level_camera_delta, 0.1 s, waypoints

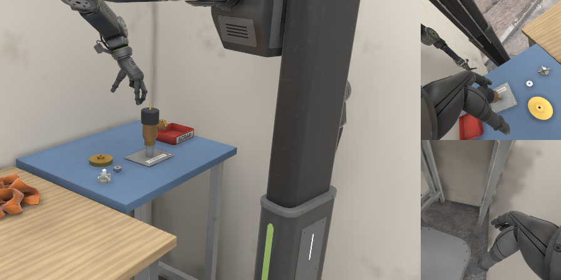R 289 767 1394, -21 93 -30, -57 13 81, 81, tips 13 -10 103, 18 89 104, 3 90 105, -11 90 102, -24 88 86. L -241 363 1377, -24 97 10, -91 -26 33, 81, tips 13 8 104, 20 -87 105, 5 -87 105, -9 -34 55, -18 -33 49. Base. Camera 1402, 2 34 94, 100 -6 0

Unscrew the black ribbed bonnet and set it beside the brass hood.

R500500500 L519486507500551500500t499501499i500499499m501499500r500500499l500500500 B501500500
